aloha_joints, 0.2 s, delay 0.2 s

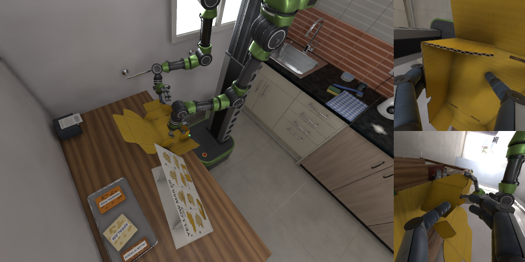R joints 16 -11 97 41 -82 -115, 419 -106 924, 10 97 -21, -30 23 93, 34, tips 0 -26 145, 12 25 146, -12 25 146. L joints -11 3 96 0 -81 -162, 452 118 882, -39 -12 -91, 92 6 -40, 96, tips 0 57 146, 12 -56 147, -12 -56 147. Torso joints 730. Base. Camera 831 674 1834, -40 -42 -81, -81 57 11
[-0.198, 0.051, 1.674, -0.002, -1.422, -2.825, 0.76, 0.000, 0.057, 0.146, 0.012, -0.056, 0.147, -0.012, -0.056, 0.147, 0.284, -0.185, 1.689, 0.717, -1.426, -2.009, 0.27, 0.000, -0.026, 0.145, 0.012, 0.025, 0.146, -0.012, 0.025, 0.146, 0.730, 0.000, 0.000, 0.000]

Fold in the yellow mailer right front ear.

[-0.194, 0.061, 1.641, 0.007, -1.433, -2.825, 0.77, 0.000, 0.060, 0.146, 0.012, -0.055, 0.147, -0.012, -0.055, 0.148, 0.104, -0.124, 1.596, 0.752, -1.301, -1.960, 0.29, 0.000, -0.028, 0.145, 0.012, 0.026, 0.146, -0.012, 0.026, 0.146, 0.729, 0.000, 0.000, 0.000]
